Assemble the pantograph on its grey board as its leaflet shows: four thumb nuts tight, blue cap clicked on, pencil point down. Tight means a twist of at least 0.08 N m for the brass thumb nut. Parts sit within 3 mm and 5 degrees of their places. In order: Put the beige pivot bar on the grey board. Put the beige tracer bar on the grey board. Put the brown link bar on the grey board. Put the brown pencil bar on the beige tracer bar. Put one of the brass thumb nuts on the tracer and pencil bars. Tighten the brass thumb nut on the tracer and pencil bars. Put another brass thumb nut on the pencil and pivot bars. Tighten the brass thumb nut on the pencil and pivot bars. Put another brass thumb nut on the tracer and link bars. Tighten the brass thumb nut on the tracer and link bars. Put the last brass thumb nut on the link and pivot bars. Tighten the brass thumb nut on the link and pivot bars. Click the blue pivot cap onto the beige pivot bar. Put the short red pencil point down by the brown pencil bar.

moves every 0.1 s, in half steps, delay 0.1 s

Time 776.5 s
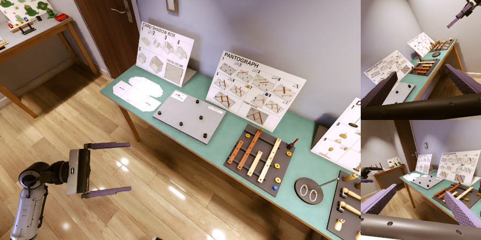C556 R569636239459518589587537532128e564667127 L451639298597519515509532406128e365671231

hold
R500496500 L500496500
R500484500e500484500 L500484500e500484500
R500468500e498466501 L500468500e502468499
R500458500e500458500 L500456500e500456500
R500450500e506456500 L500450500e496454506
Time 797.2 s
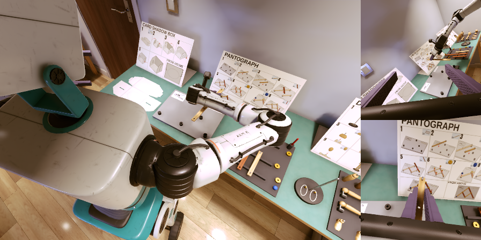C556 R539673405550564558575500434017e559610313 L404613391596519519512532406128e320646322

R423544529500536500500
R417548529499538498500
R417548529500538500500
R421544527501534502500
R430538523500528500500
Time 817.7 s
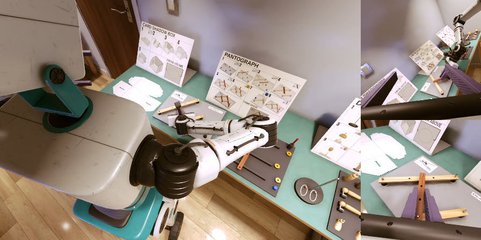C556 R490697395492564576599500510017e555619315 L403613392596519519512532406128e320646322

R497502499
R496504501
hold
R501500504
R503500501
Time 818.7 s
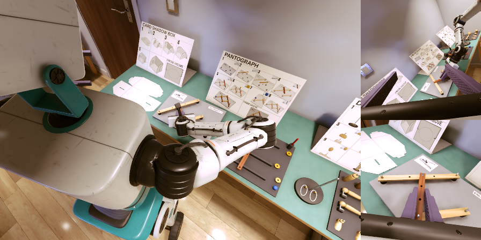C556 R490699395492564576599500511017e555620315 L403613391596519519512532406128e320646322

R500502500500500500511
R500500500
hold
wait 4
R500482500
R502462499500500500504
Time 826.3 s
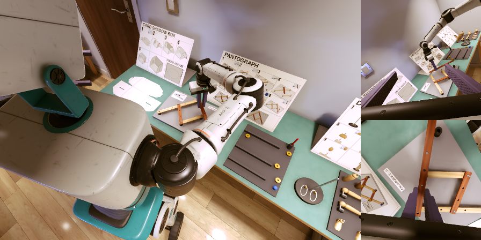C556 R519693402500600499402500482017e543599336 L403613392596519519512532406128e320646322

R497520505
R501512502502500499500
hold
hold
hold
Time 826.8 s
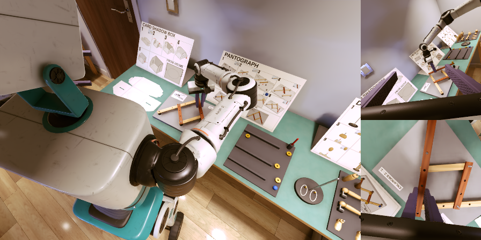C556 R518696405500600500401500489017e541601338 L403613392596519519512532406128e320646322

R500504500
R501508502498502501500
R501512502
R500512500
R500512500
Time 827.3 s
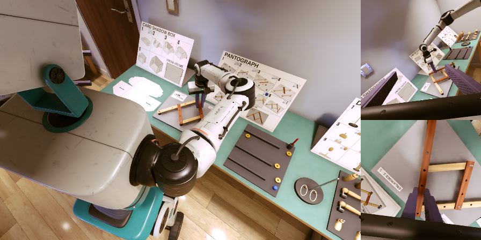C556 R518698405500600499401500489017e540603339 L403613392596519519512532406128e320646322

R500512500
R500508500
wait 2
R502504499
R501504497
R501504496
R499504496
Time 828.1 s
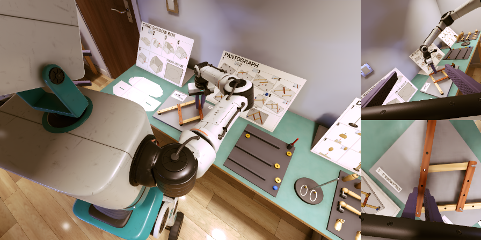C556 R518699405500600499401500490017e539603339 L403613391596519519512532406128e320646322

R498506501
R499506503
R501508502
hold
hold
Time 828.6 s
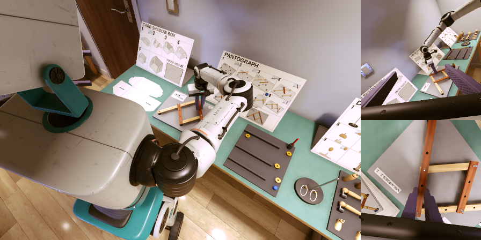C556 R518701405500600499401500490017e539604339 L403613392596519519512532406128e320646322

hold
R500502500500500500511
hold
R500500500
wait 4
R500484500
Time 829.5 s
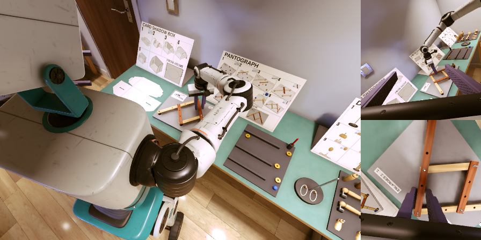C556 R518701405500600499401500489028e539604339 L403613392596519519512532406128e320646322

R502468499500500500503
R504456494
R510456486e521468487
R522472472498502501500
R535492457
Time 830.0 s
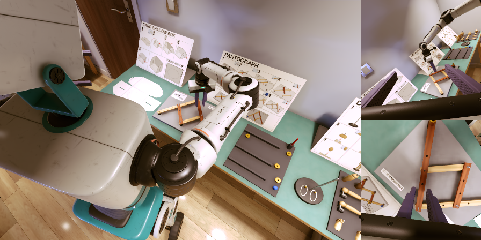C556 R520692403500600500401500490031e544598335 L403613392596519519512532406128e320646322

R549502438500502500500
R560502424500502500500
R564502419500504500500e557486423 Le500502500
R566504418e552486418
R566504416498504501500e545490418
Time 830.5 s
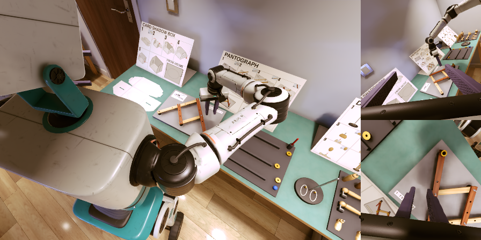C556 R533692386500600500400500492031e557595320 L404613391596519519512532406128e320646322

R567504414
R567502415498502501500
R567502415498504501500
R567504414
R567504414500504500500
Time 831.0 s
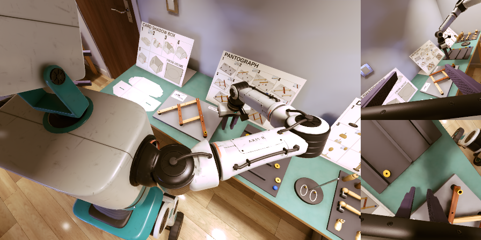C556 R552692362500600500400499495031e567594295 L403613391596519519512532406128e320646322

R567504415
R566504416497504499500
R566502416
R567502415500502500500
R567504415500504500500
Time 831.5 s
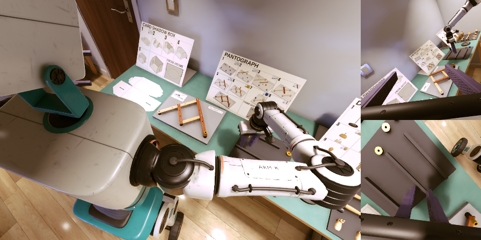C556 R572693336500600500400500499031e568596265 L403613392596519519512532406128e320646322

R567504415
R568502417499504498500
R566502418
R562504424500502500500
R554504432500504500500e485506467
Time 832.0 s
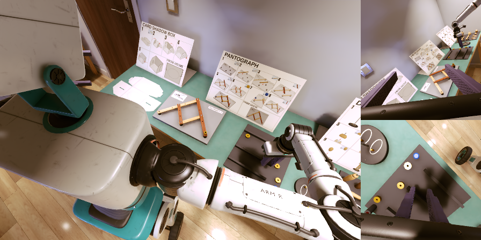C556 R589694314500600500400500502031e564596251 L403613391596519519512532406128e320646322

R540504449e486510477
R529506466
R515512482
R505516490
R502508499
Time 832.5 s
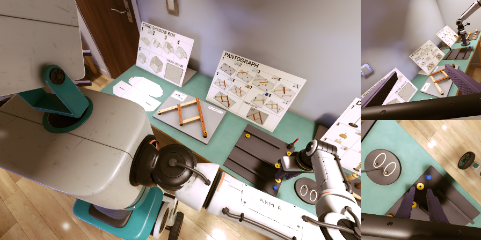C556 R599697302499600500400499503031e562597245 L403613391596519519512532406128e320646322

hold
hold
hold
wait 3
R499500503
hold
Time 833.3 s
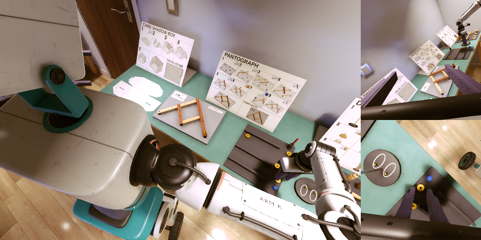C556 R599697302500600500400500503031e562597246 L403613392596519519512532406128e320646322

R500500500
hold
R500506500500498500500
R500518500500492500500
R502530499500488500500
R501536497497484499500
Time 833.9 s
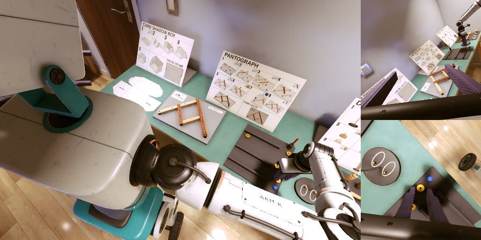C556 R599700302500600500400500499031e562597247 L403613392596519519512532406128e320646322

R501534497499486498500
R500526500
R500518500500500500485
R500512500
R500508500
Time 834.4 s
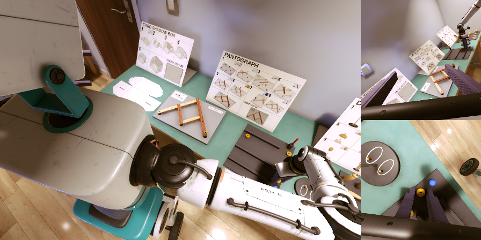C556 R599708302500600499400500492031e564597252 L403613392596519519512532406128e320646322

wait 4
R500500500500500500491
hold
hold
R500480500
R500462500500498500500
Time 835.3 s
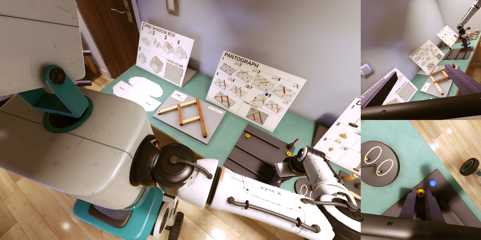C556 R600706302500600499400500492022e564596251 L404613392596519519512532406128e320646322

R497462503500496500500
R490474509500490500500
R478486524500480500500
R467494536501468502500
R456494548501456502500
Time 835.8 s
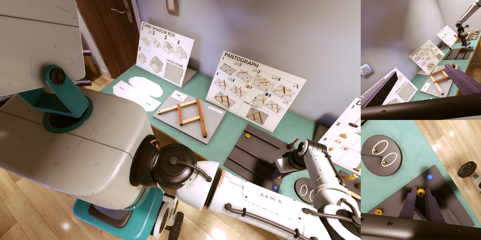C556 R596700305500600500402500480022e563596248 L403613391596519519512532406128e320646322

R447492557500446500500
R440492561500442500500
R439494564500440500500
R440494563501440502500
R440492563501440502500
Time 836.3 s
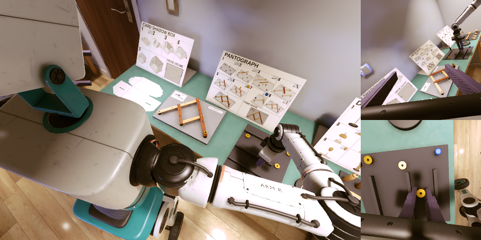C556 R581698322501600500426500432022e566596256 L403613392596519519512532406128e320646322

R439492564500440500500
R439492566500440500500
R439492564501442502500
R440492563501442502500
R440492563502440499500e505492568
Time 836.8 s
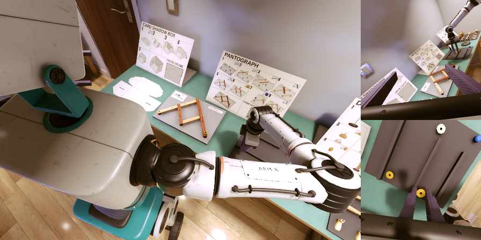C556 R564696340500600500476500403022e569596270 L404613392596519519512532406128e320646322

R439492564502440499500e500492571
R439490566501440502500
R440492563501440502500
R440492563500440500500
R440492563500442500500
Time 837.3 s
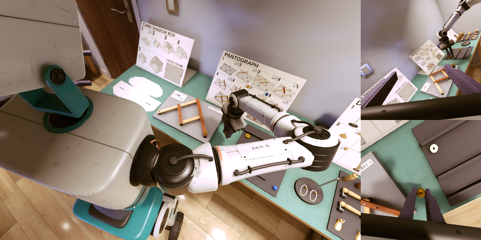C556 R547694358500600500534500406022e568595290 L404613392596519519512532406128e320646322

R441492565502442499500
R439492566503440501500
R440492563500440500500e469498575
R440492563500442500500e465494574
R445492558503446501500
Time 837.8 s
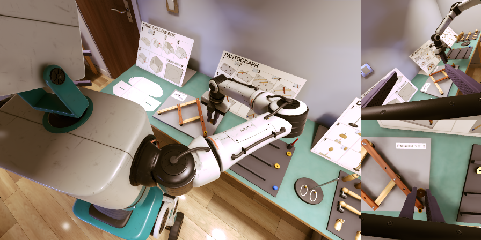C556 R530692376500600499580499440022e562595312 L404613392596519519512532406128e320646322

R451494551503450501500
R464498539500462500500
R475504527500474500500
R486510515502486499500
R496514506
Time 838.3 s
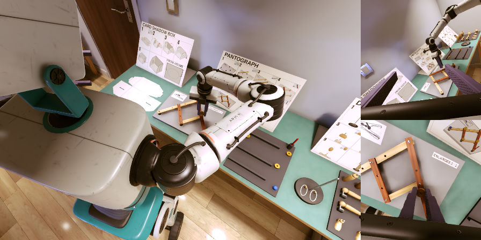C556 R519692387500600500597500474022e553597326 L403613392596519519512532406128e320646322

R501510502
R500504500
hold
hold
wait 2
R501502502500492500500
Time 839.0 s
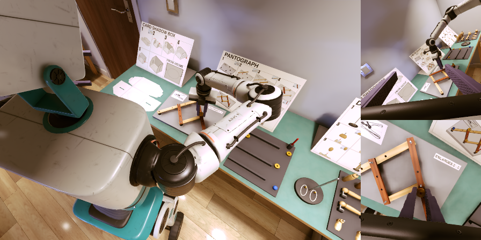C556 R519693387500600500597500474022e553597326 L403613392596519519512532406128e320646322

R501504504500484500500
R501508508500476500500
R501510510500470500500
R501508510500470500500e491500511
R502508508500472500500
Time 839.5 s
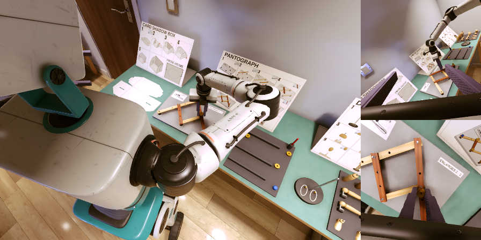C556 R519695388500600500600500491022e552599327 L403613392596519519512532406128e320646322

R502506506500480500500
R499506503
R501506502500498500500
R500510500
R500510500
